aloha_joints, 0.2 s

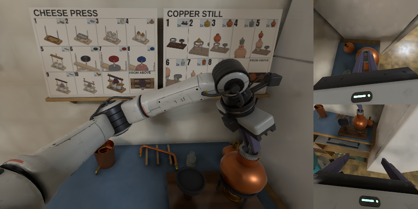R joints -9 58 61 137 -71 103 -5, 316 -322 1131, 51 46 -73, 67 -74 0, 128. L joints 82 24 -61 95 -112 86 27, 575 25 1095, 44 -33 -84, -60 -80 -1, 15. Torso joints 391. Base. Head 37 26. Camera 143 55 1391, 71 54 -44, 60 -80 0
[1.428, 0.420, -1.073, 1.651, -1.961, 1.507, 0.471, 0.11, -0.160, 1.021, 1.064, 2.388, -1.237, 1.794, -0.090, 1.00, 0.391, 0.000, 0.000, 0.000, 0.649, 0.460]

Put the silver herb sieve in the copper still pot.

[1.417, 0.424, -1.078, 1.655, -1.969, 1.497, 0.470, 0.00, -0.160, 1.021, 1.064, 2.388, -1.237, 1.794, -0.090, 1.00, 0.391, 0.000, 0.000, 0.000, 0.648, 0.460]
